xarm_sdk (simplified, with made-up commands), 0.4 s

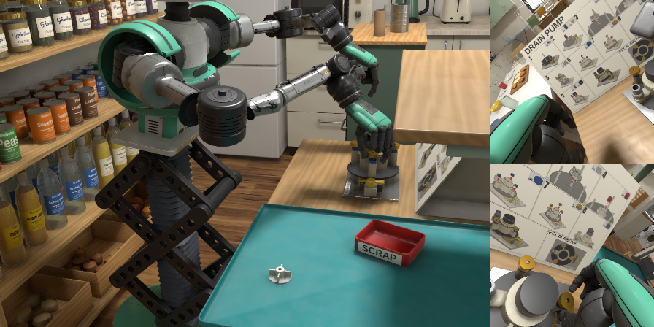R 569 -75 93, 0 0 -100, 95 -30 0, 17, tips 15 24 124, 15 70 125, 7 43 74, -10 40 66, -22 39 60. L 500 184 172, 1 0 -100, -100 -7 -1, 18, tips 15 -23 124, 15 -70 125, 6 -44 75, -10 -40 66, -21 -39 59. Base. Camera 685 -1207 558, -33 86 -39, 94 34 -5
right.set_servo_cartesian([569.1, -74.8, 92.7, 180.0, -0.1, 72.4])
right.set_gripper_position(152)
right.move_thumb(14.6, 24.2, 124.0)
right.move_index(15.2, 69.6, 125.3)
right.move_middle(6.7, 43.0, 74.0)
right.move_ring(-9.6, 40.0, 66.1)
right.move_little(-21.6, 39.0, 59.6)
left.set_servo_cartesian([500.3, 183.8, 172.1, -179.7, -0.1, -86.1])
left.set_gripper_position(163)
left.move_thumb(14.9, -23.4, 124.2)
left.move_index(15.4, -70.0, 125.4)
left.move_middle(6.2, -43.6, 74.7)
left.move_ring(-9.9, -40.0, 66.2)
left.move_little(-21.2, -38.7, 59.4)
base.move(0.0, 0.0, 0.0)

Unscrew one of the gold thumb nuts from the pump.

right.set_servo_cartesian([568.5, -74.5, 92.8, 179.9, 0.6, 63.8])
right.set_gripper_position(147)
right.move_thumb(15.2, 24.8, 125.0)
right.move_index(14.4, 69.2, 125.3)
right.move_middle(6.6, 43.8, 73.3)
right.move_ring(-9.6, 40.1, 65.8)
right.move_little(-21.5, 39.1, 59.8)
left.set_servo_cartesian([500.3, 184.1, 171.8, -179.7, -0.2, -86.2])
left.set_gripper_position(161)
left.move_thumb(15.5, -22.6, 123.7)
left.move_index(15.3, -70.3, 125.5)
left.move_middle(6.1, -43.5, 74.7)
left.move_ring(-10.0, -40.4, 66.7)
left.move_little(-20.9, -38.6, 59.3)
base.move(0.1, 0.0, 0.0)
